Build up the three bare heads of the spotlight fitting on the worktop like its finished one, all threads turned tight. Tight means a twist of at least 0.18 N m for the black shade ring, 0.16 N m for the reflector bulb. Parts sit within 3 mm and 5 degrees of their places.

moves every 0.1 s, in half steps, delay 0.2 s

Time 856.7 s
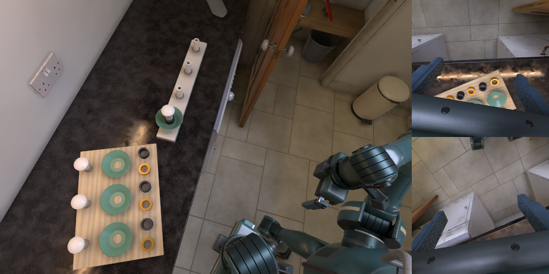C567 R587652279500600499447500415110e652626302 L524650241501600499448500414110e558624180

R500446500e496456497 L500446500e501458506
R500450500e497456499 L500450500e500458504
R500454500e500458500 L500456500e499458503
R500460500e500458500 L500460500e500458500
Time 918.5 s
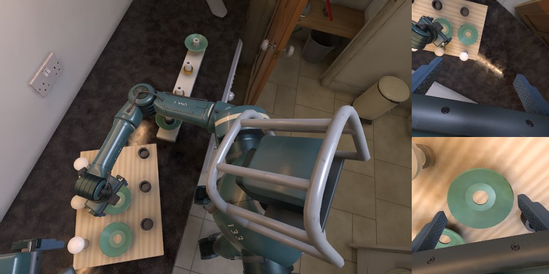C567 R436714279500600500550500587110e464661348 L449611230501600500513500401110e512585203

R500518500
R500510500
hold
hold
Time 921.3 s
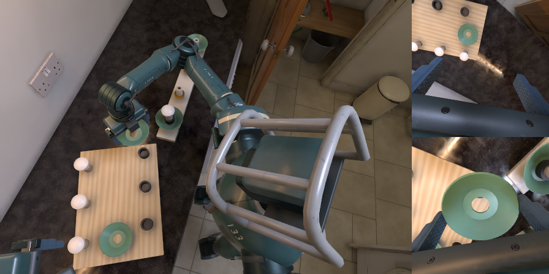C567 R455681332500600499574501567108e494649389 L449611230501600500513500401110e512585203

R552496620502520499500
R552496620502522499500
R552496617502520499500
R553496619502520499500e603504510
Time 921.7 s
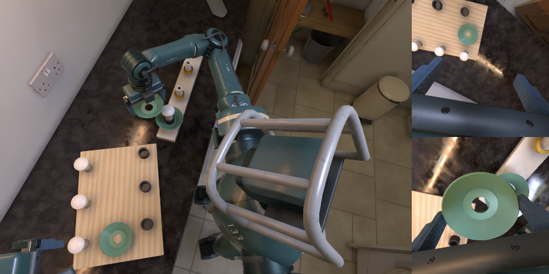C567 R465681358500600499584500555108e519650400 L449611230501600500513500401110e512585203

R553496619502520499500
R554498616502520499500e594490492
R556498615502520499500e593464486
R555496614502520499500e583444480
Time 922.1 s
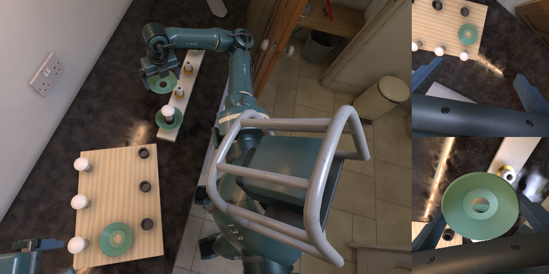C567 R475680379500600499590500544108e542651402 L449611230501600500513500401110e512585203

R554494612502520499500e569438476
R555498609503518501500
R552514599503518501500
R545534587502516499500
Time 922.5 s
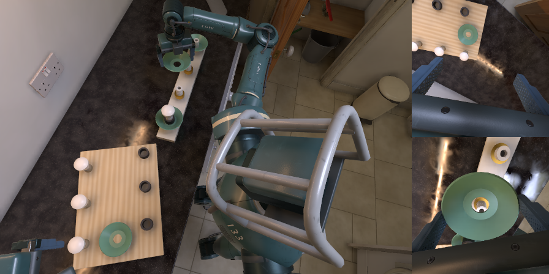C567 R488680407500600499596500528108e559641398 L449611230501600500513500401110e512585203

R532556562502510499500
R518570538502506499500
R509566516
R503550505e503512501
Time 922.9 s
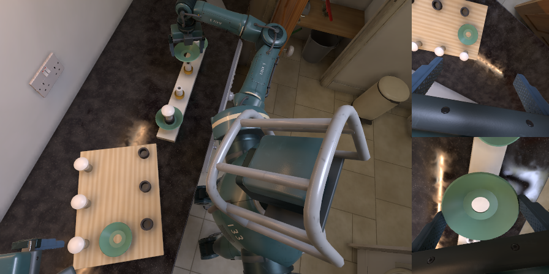C567 R496689423500600500598500518108e566638396 L449611230501600500513500401110e512585203

R500528500500500500500
hold
hold
hold
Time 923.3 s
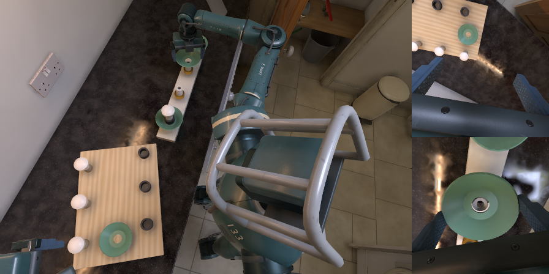C567 R497698424500600500599500517108e566640396 L449611230501600500513500401110e512585203

hold
R500504496
R501508493
R500508496
R499510498
R499512498
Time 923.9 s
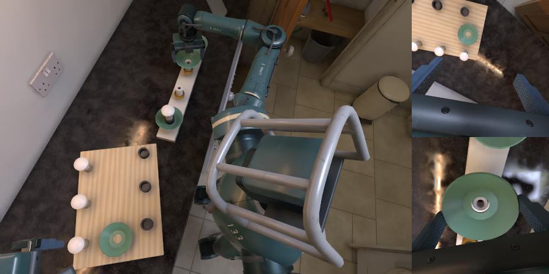C567 R497699423500600500598500517108e566640396 L449611230501600500513500401110e512585204

R500512500
R500508500
hold
hold
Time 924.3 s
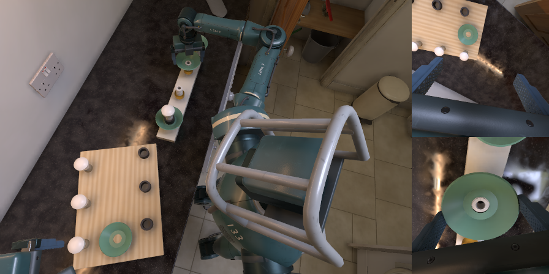C567 R497701423500600500599500517108e566640396 L449611230501600500513500401110e512585204

hold
R501516502
R501534502
R501538502
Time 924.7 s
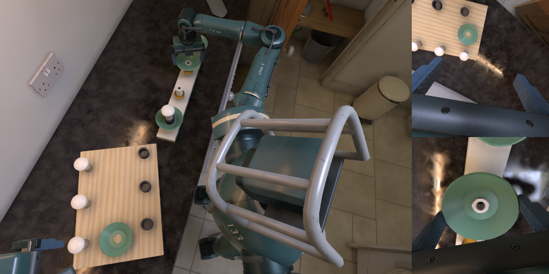C567 R497702423500600500599500517108e566640396 L449611230501600500513500401110e512585204

R500532500
R500518500
hold
hold
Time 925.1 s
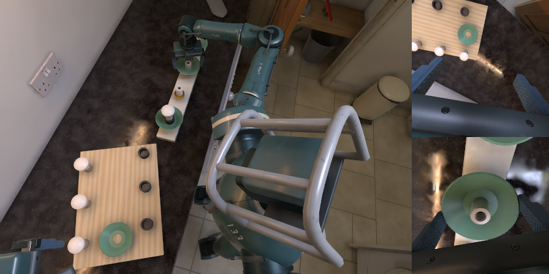C567 R497709423500600500599500517108e566641396 L449611230501600500513500401110e512585204

hold
R500502500500500500510
hold
hold
hold
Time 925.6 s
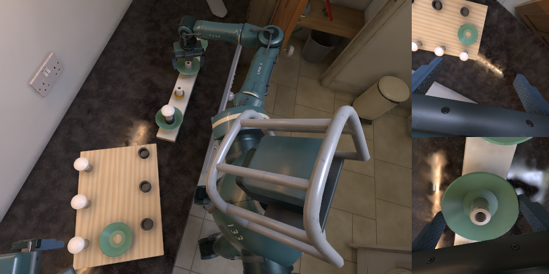C567 R497709423500600500599500517109e566641396 L449611230501600500513500401110e512585204

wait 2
R500488500
R500476500
R500460500e502500499
R499446498e502498499
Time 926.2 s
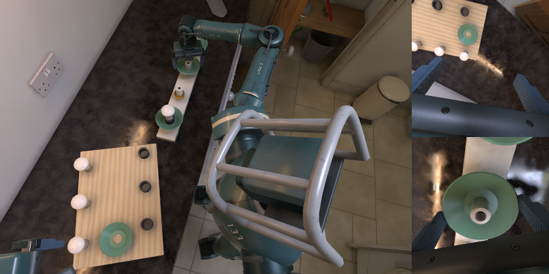C567 R497708423500600500599500517110e566641396 L449611230501600500513500401110e512585204

R493422490500498500500e502496499
R486402478500494500500e494492501
R472404454500488500500e482492505
R460420431499484498500e473498510
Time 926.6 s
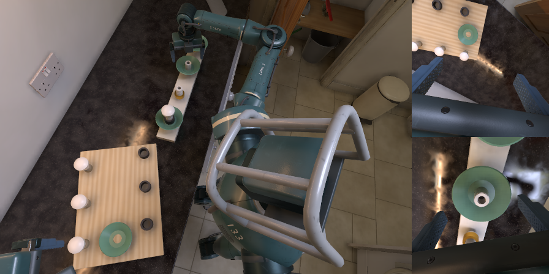C567 R496694422500600500598500518110e566640396 L449611230501600500513500401110e512585203

R450450411497478499500e462500514
R441478400498474501500e458488511
R440500394500472500500e449488512
R443512390500474500500e440506515
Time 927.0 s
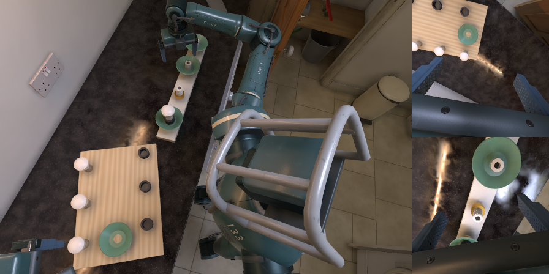C567 R489680409500600500596500529110e561639398 L449611230501600500513500401110e512585203

R443514387498474501500
R445514386498474501500
R447516385497474499500
R449516385497474499500
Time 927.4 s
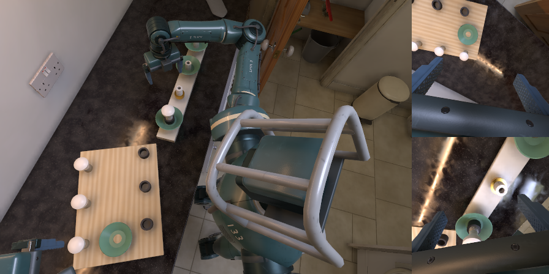C567 R475681383500600501587500550110e549640401 L449611230501600500513500401110e512585203

R451514381498474501500
R453514380496474502500
R455514379498474501500e374548469
R456514378498474501500e373544451
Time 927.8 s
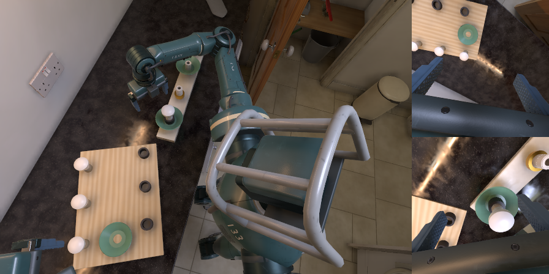C567 R465683359500600501575500566110e526649401 L449611230501600500513500401110e512585203

R458512377498474501500e383528443
R461516373497472499500e389504435
R464514371498472501500e402476433
R467512372498472501500e411466428
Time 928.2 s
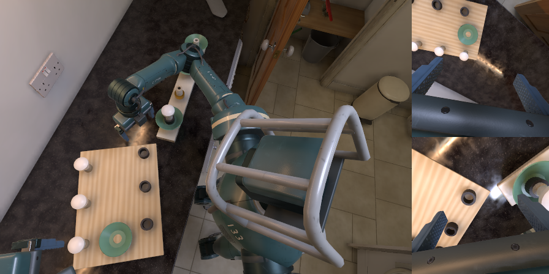C567 R456686333500600500561500579110e499658392 L449611230501600500513500401110e512585203

R470512373498472501500e414472417
R472514374497474499500 Le500502500
R474514373497474499500e429490402
R474514373498474501500e440484398
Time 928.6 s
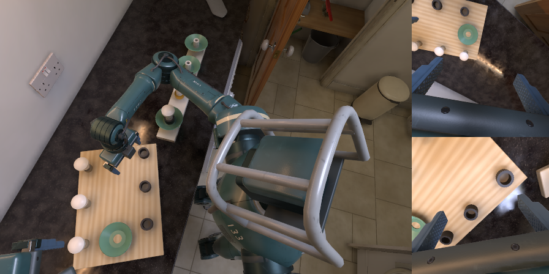C567 R449689306500600501544499590110e479653376 L449611230501600500513500401110e512585204

R479514373498472501500
R481514374498472501500
R485516376497474499500
R487518380497474499500
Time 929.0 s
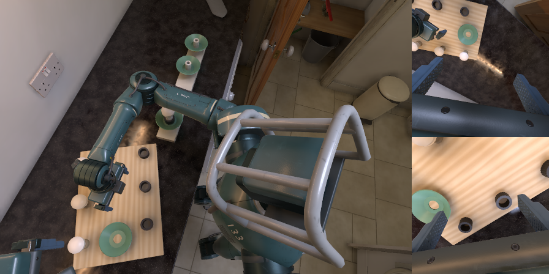C567 R444691279500600500525500597110e465651353 L449611230501600500513500401110e513585203

R489526388498476501500
R491538400500478500500
R493556424498484501500
R496568450498488501500
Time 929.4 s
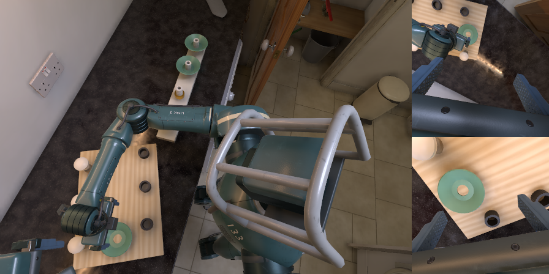C567 R441696255500600501507499600110e460651329 L449611230501600500513500401110e513585203

R498566476
R498552492
R500528500
hold
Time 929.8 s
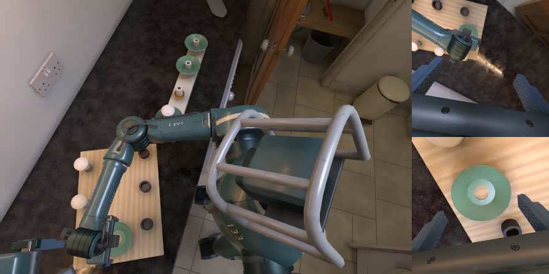C567 R441709245500600501500499600110e460657317 L449611230501600500513500401110e513585203

hold
hold
R497516504
R496532505
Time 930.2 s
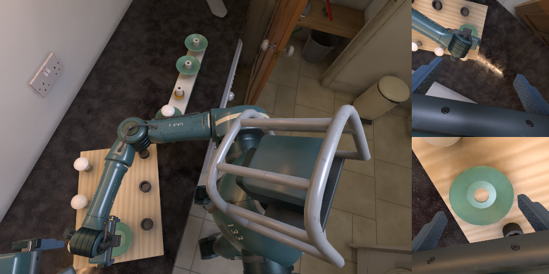C567 R441711245500600500500500600110e460659318 L449611230501600500513500401110e513585203

R496534505
R498526501
R500520500
R500518500
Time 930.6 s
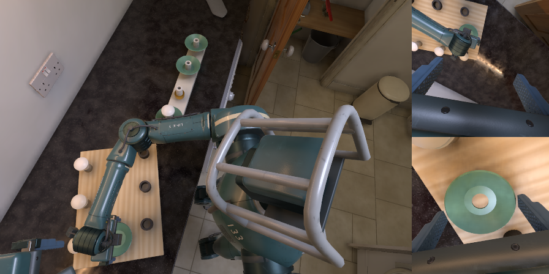C567 R440717246500600500500500600110e461661318 L449611230501600500513500401110e513585203

hold
hold
hold
R502500499500500500495
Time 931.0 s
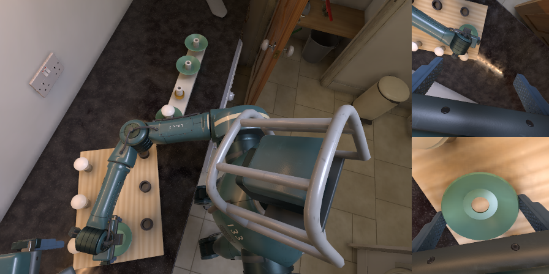C567 R440720246500600500500500600110e461663318 L449611230501600500513500401110e513585203

hold
R500500500
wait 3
R499480510
R497462524500504500500
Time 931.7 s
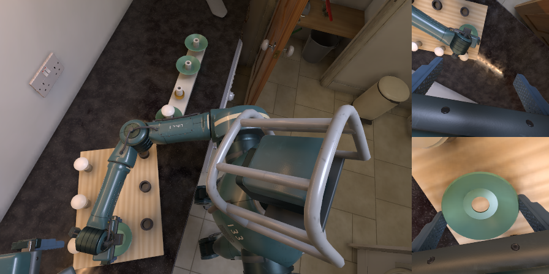C567 R440720246500600500500500600108e461663318 L449611230501600500513500401110e513585203

R492452561500512500500
R492454598500518500500
R493458622500522500500
R496462627500522500500
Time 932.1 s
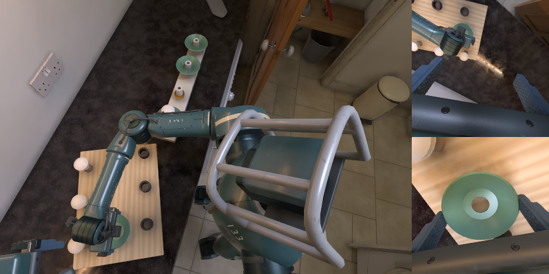C567 R439713252500600500504500600108e460660324 L449611230501600500513500401110e513585203

R502462629500522500500
R509462629502524499500
R514464627502524499500
R517464627502522499500
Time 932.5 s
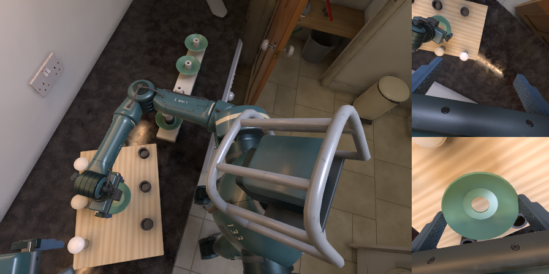C567 R439704282499600500522501598108e464657349 L449611230501600500513500401110e512585203

R522462629502522499500
R528464626502524499500
R533464623500524500500
R536462621500522500500
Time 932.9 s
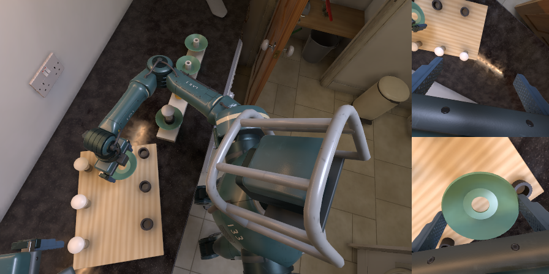C567 R443696308499600500538500592108e476653372 L449611230501600500513500401110e512585203

R542462618502522499500
R545462617502524499500
R549464612501524497500
R553464610501522497500
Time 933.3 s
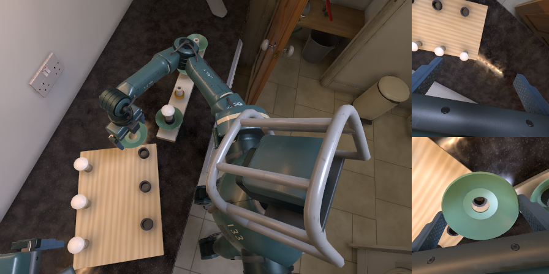C567 R450690330499600500551501586108e495651390 L449611230501600500513500401110e512585203

R553462606502522499500
R556462604502524499500
R561462599502524499500
R563464595502524499500e592506514
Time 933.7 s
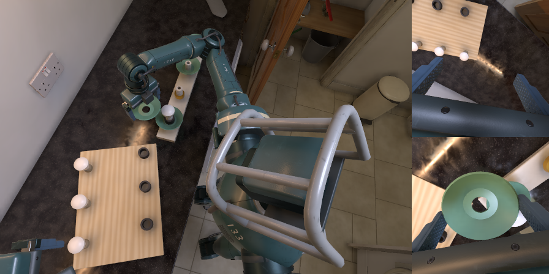C567 R463681356500600500567500574108e516650399 L449611230501600500513500401110e512585203

R565470590502522499500e586512508
R564480584502522499500e583508498
R560498577502520499500e592492493
R555518568502518499500e597472486
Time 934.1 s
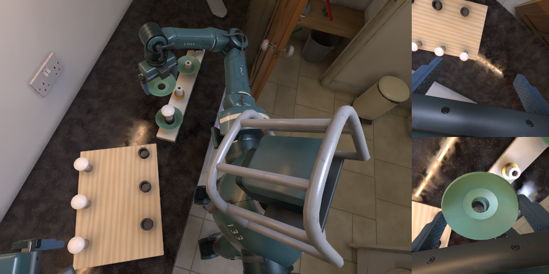C567 R476674376500600500578500562108e537651402 L449611230501600500513500401110e512585203

R545544553502514499500e588464482
R533562536502510499500e569470481
R518572520500506500500e542484486
R509574509e525494491
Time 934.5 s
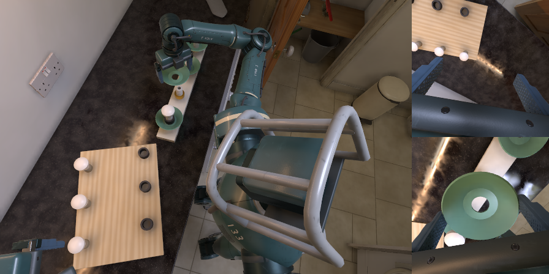C567 R487680388500600500585500552108e556647400 L449611230501600500513500401110e512585203

R502564504e511500496
R501550502
R500526500
hold
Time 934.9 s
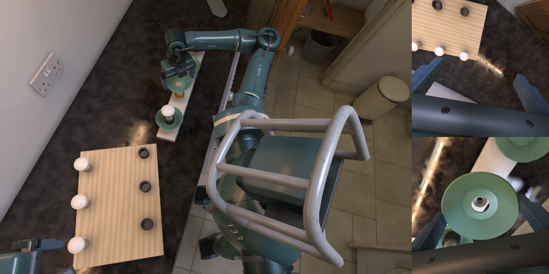C567 R488695390500600499587500550108e563644398 L449611230501600500513500401110e512585203

hold
hold
R500502496
R501506493
R501510493
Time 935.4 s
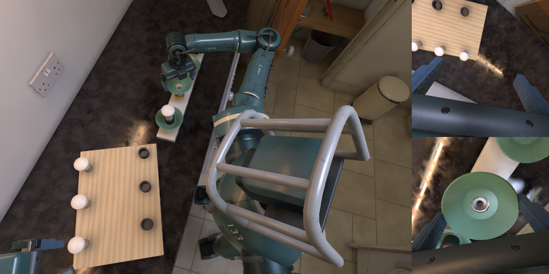C567 R488697390500600500587500550108e563644398 L449611230501600500513500401110e512585203

R501510497
R500512500
R500512500
R500508500
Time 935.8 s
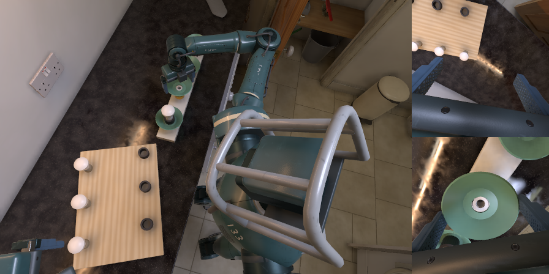C567 R488699389500600500587500550108e563644398 L449611230501600500513500401110e512585203

hold
hold
hold
R500518500
R498536501
